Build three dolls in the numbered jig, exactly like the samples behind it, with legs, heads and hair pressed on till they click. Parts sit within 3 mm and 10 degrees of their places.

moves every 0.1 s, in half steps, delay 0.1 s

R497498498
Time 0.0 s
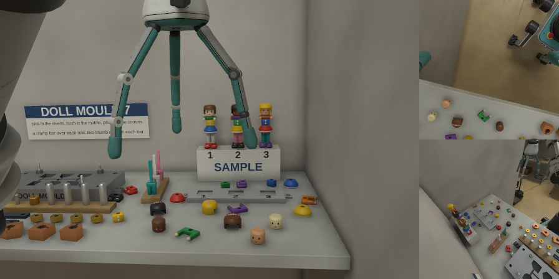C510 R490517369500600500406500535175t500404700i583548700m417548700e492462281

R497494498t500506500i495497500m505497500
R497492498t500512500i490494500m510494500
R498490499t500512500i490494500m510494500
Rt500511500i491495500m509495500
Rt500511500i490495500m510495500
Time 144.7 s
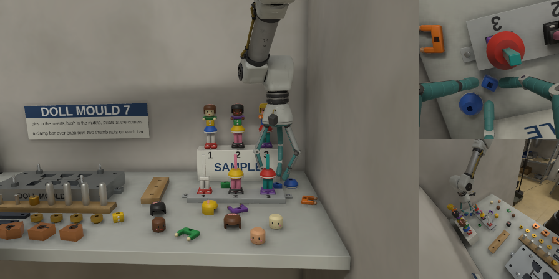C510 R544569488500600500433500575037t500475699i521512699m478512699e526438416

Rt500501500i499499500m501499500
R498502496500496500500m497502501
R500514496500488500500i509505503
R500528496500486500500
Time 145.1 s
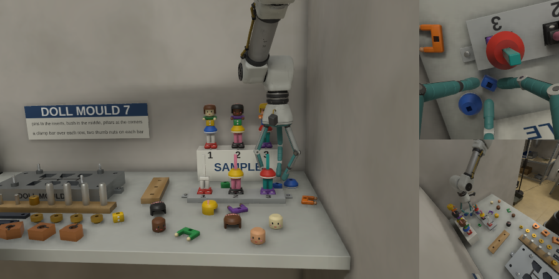C510 R544570488500600500432500573032t500477699i519511699m481511699e526439416

R500534496500488500500
R498532496
R499524498
R496514497
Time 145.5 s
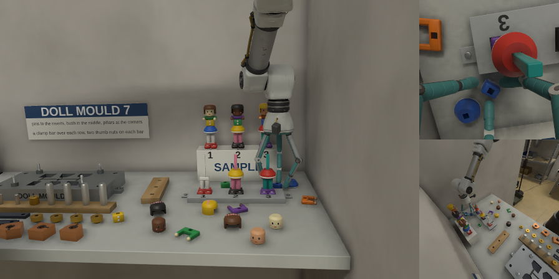C510 R545575487500600500428500569033t500477699i520511699m480511699e525442418

R498506496
hold
hold
Rt500504500i496498500m504498500
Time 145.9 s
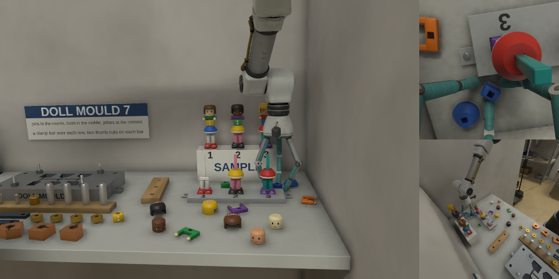C510 R545577487500600500428500569033t500477699i520511699m480511699e524443419

hold
Rt500504500m504498500
Rt500504500i496498500m504498500
Rt500504500m504498500
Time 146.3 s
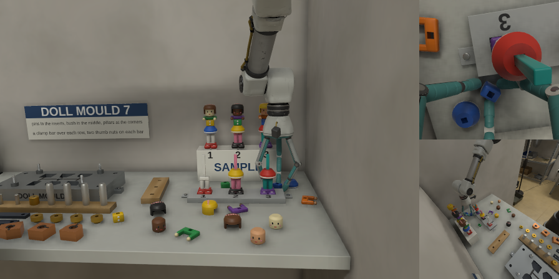C510 R545577487500600500428500569023t500482699i515509699m485509699e524443419

Rt500504500i497498500m504498500
Rt500504500i501500500m499500500
Rt500502499i496498498m504497498
Rt500502499i495497498m505497498
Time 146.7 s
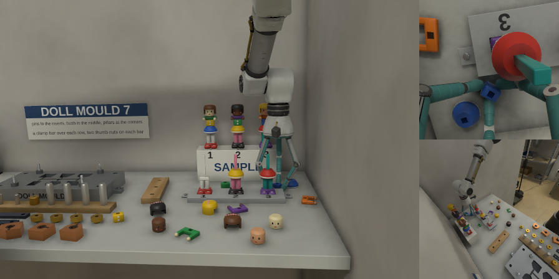C510 R545577487500600500428500569019t500486699i515508699m486508699e524443419

Rt500502499
hold
hold
R498470496
R496442497500502500500
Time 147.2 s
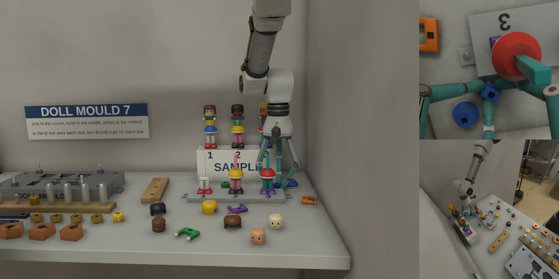C510 R545577487500600500428500569018t500486699i514507699m486507699e524443419

R499406498500512500500
R497390495500526500500
R495396494500552500500
R493414490500578500500
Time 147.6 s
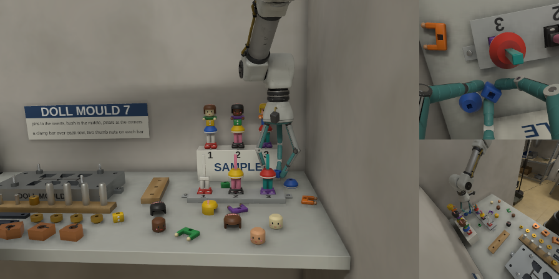C510 R545565487500600500432500573018t500486699i514507699m486507699e527436414

R489434488498594501500
R488444486498602501500
R486452482500604500500
R485456480500606500500
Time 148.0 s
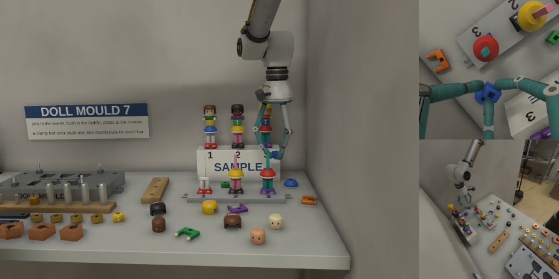C510 R543553486500600500474500597018t500486699i514507699m486507699e530429409

R485460479500604500500
R482464478501604502500
R481468476501604502500
R480470474501606502500
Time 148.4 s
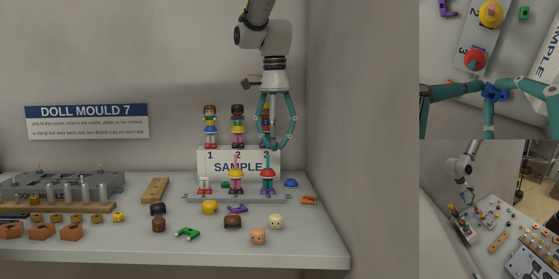C510 R541546483500600500541500591018t500486699i514507699m486507699e531423403

R480474474500606500500e506490477
R477480473498604501500e505496475
R477490473498604501500
R477498473500604500500
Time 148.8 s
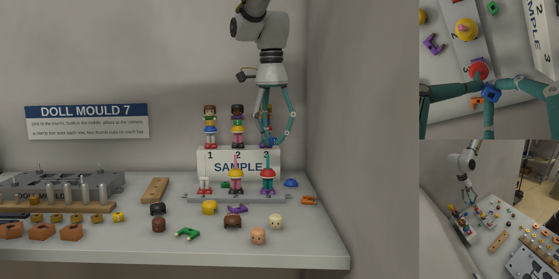C510 R538542479500600500586500551018t500486699i514507699m486507699e532421399

R484512477500600500500
R486522482500588500500
R492522488500560500500
R495512494500532500500
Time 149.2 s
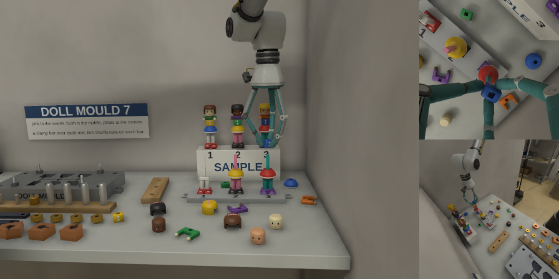C510 R535544475500600500600500498018t500486699i514507699m486507699e532420398

R496502497
hold
hold
hold
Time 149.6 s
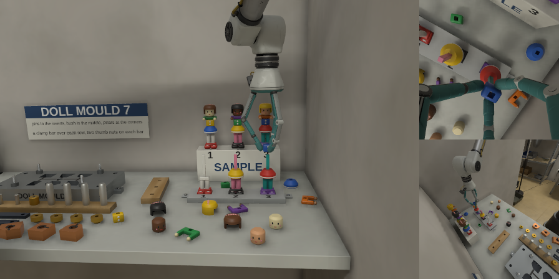C510 R535546475500600500599500490018t500486699i514507699m486507699e532420398

R496502497502498499500
R496508497
R496514497
R497516499
R499522498t500503499m504498499
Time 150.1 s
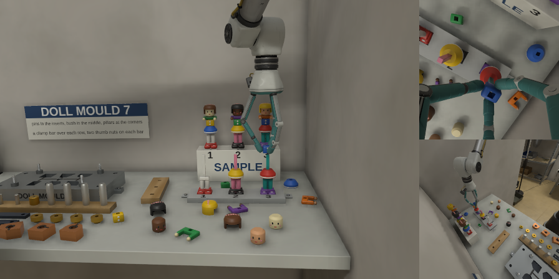C510 R535548475500600500600500490018t500486699i514507699m486507699e532421399

R498528496
R498538496
R496542497i497497500
R496536497
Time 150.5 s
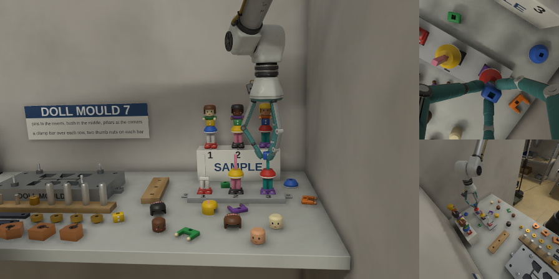C510 R535552475500600500600500490018t500486699i514508699m486507699e532423401

R499528498t500502500i497498500m503498500
R498514496t500501500i499500499m501499500
Rt500499500i500501499m499500500
Ri501501499m499501499
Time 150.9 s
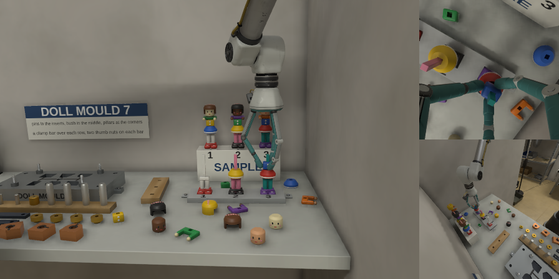C510 R535558475500600500600500490018t500486699i514507700m486507700e531425403

Rt500498500i502502500m498502500
Rt500497500i502502500m498502500
Rt500494500i504503500m495503500
Rt500494500
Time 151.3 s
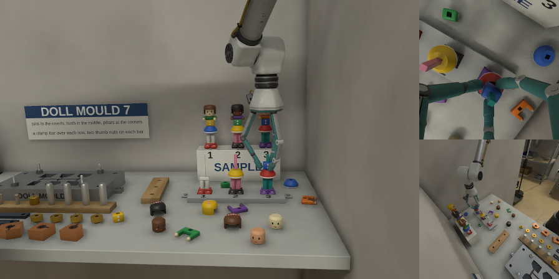C510 R535558475500600500600500490023t500483699i516509699m484509699e531425403

Rm497502500
Rt500498500
hold
hold
R497476499502492499500t500493501i506504501m494504501
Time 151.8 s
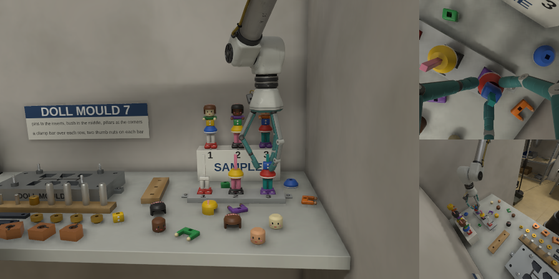C510 R535558475500600500600500490033t500477699i520511699m480511699e531425403

R499456498502478499500t500491501i508505501m492505501
R501440502500452500500m494504500
R503442501500426500500t500497500i503502500
R505450506500408500500
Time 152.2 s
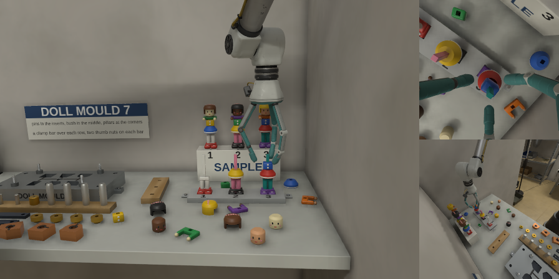C510 R535550476500600501599500513050t500468700i527516700m473516700e532422400

R509460509500400500500
R514472513500398500500
R519480515500396500500
R519492519500396500500
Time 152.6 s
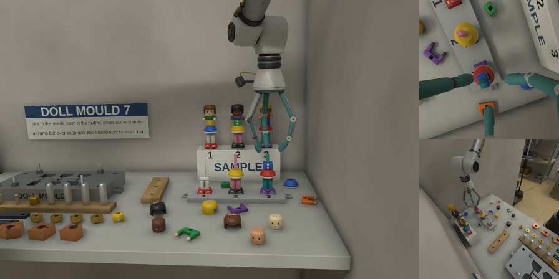C510 R537545478499600501580500560051t500468700i527516700m473516700e532421399

R522498520499396498500
R520506521499398498500
R522512520499398498500
R524516521500398500500
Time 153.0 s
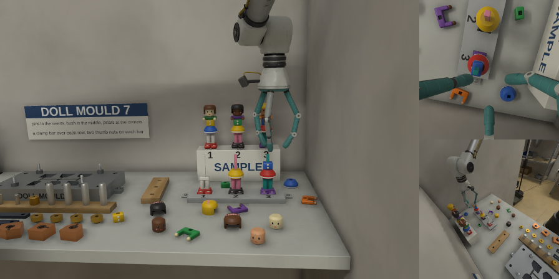C510 R541546482499600500526500597051t500468700i528516700m473516700e531424403

R526524525500398500500
R534538532500408500500
R541554540501422497500
R550576549501448497500
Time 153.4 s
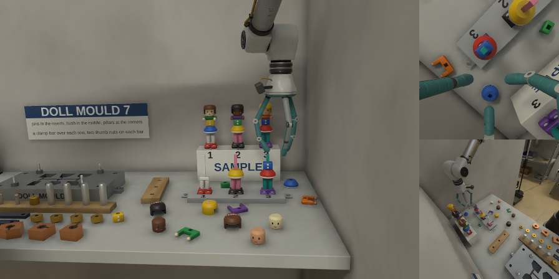C510 R547552487499600499472500596051t500468700i528516700m473516700e529431410

R551590550e452592594
R542586539e449590589
R527568527e453570571
R513538511
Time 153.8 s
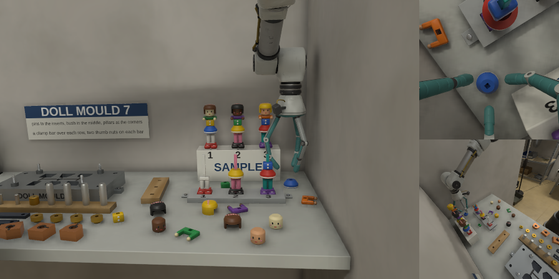C510 R554566495499600499461500592051t500468700i528516700m473516700e524441421

hold
hold
hold
hold
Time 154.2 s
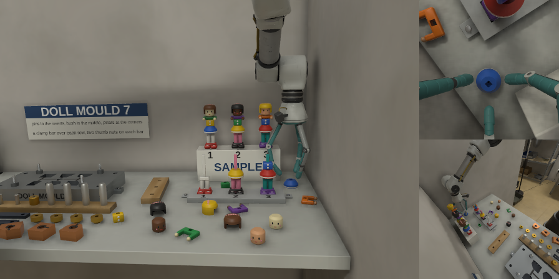C510 R556569496500600500461500592051t500468700i528516700m473516700e521446425

hold
hold
hold
R497494495
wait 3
R497508495
R496522493
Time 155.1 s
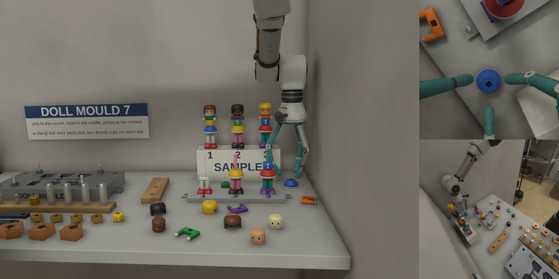C510 R556569496500600500461500592051t500468700i528516700m473516700e521445425

R496534493
R495536496
R498528496
R495520496
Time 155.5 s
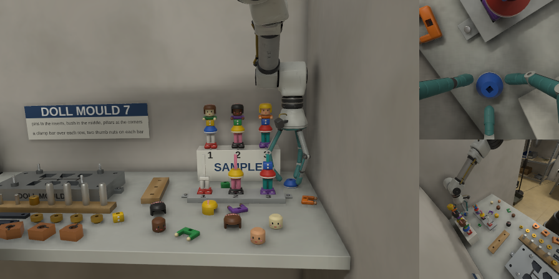C510 R556575495500600500461500592051t500468700i528516700m473516700e518450427

R498508496
hold
hold
Rt500503500i497499500m502499500
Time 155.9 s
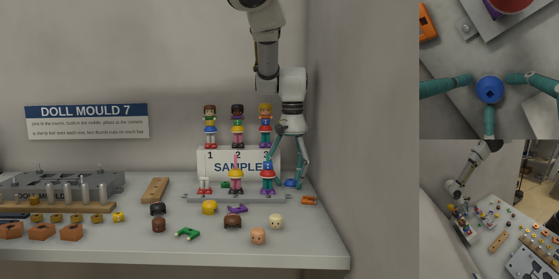C510 R556577495500600500461500592051t500468700i528516700m473516699e518451428

Rt500506500i495498500m504498500
hold
Rt500506500i496497500m504498500
Rt500506500i496497500m504498500
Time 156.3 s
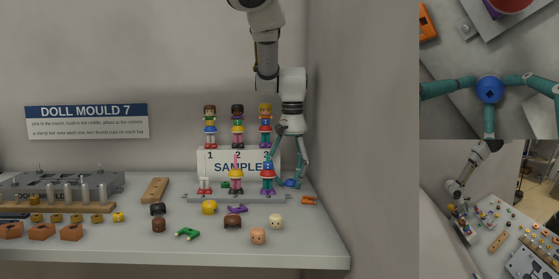C510 R556578495500600500461500592042t500473700i524514700m476514699e518451428

Rt500506500i496497500m504497500
Rt500503499i496498499m503498499
Rt500507497i491495497m508495497
Ri490494497m509494497
hold
Ri491495498
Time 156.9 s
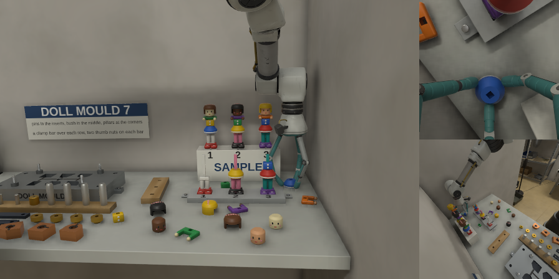C510 R556578495500600500461500592037t500476699i522513699m478513699e518451428

Rm508495498
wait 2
R495472496
R488444495
R465410489
R434390480
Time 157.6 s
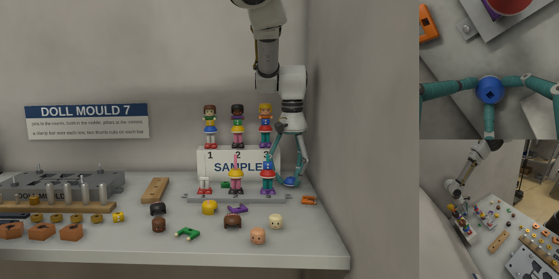C510 R555573495500600500461500592037t500477699i522513699m478513699e521446424

R398386472
R374394466t500506499m509496498
R356410461501504502500
R348422459499506503500
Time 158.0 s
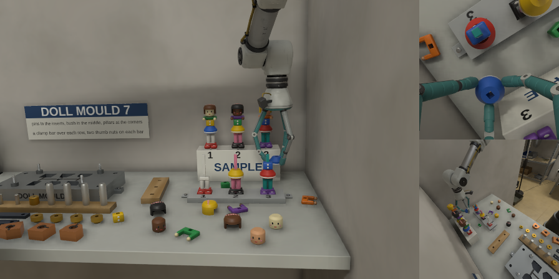C510 R539555491501600500461500592037t500477699i522513699m478513699e529431411

R342434460499510503500
R341446458499512503500
R343462457498514501500
R351476460498514501500
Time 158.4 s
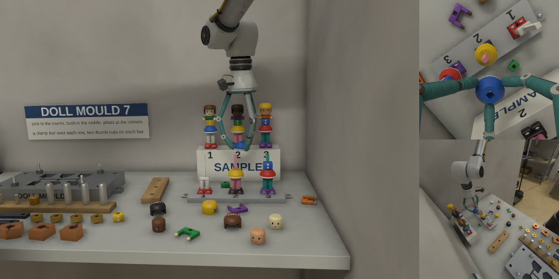C510 R513545485500600500466500594037t500477699i522513699m478513699e531426405

R382498467498512501500
R417516478499510503500
R457520486
hold
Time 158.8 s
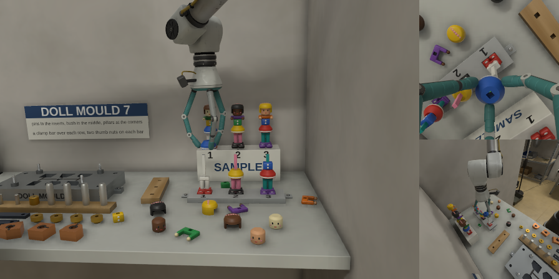C510 R496544480501600500472500596037t500477699i522513699m478513699e530427407

hold
hold
hold
hold
hold
